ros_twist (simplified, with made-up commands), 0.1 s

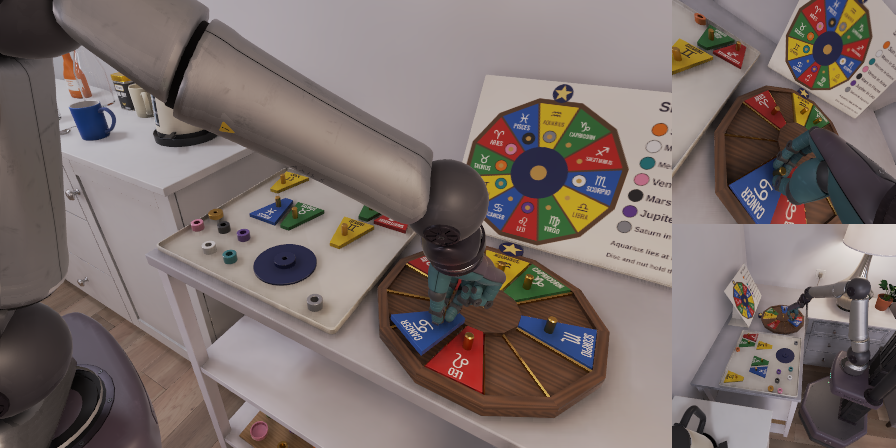R 499 -232 58, -15 4 -99, 99 2 -14, 4, tips 15 36 124, 24 56 126, 7 54 125, -10 41 60, -21 40 54. Base. Camera 133 -420 462, 56 62 -55, 73 -69 -3

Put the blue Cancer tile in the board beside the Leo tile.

twist: {linear: {x: 0.002, y: 0.002, z: -0.020}, angular: {x: 0.00, y: 0.00, z: 0.00}}
gripper: {position: 0.000}
thumb: {thumb_x: 0.000, thumb_y: 0.000, thumb_z: 0.000}
index: {index_x: 0.000, index_y: 0.000, index_z: 0.000}
middle: {middle_x: 0.000, middle_y: 0.000, middle_z: 0.000}
ring: {ring_x: 0.000, ring_y: 0.000, ring_z: 0.000}
little: {little_x: 0.000, little_y: 0.000, little_z: 0.000}
cmd_vel: {linear: {x: 0.000, y: 0.000}, angular: {z: 0.00}}
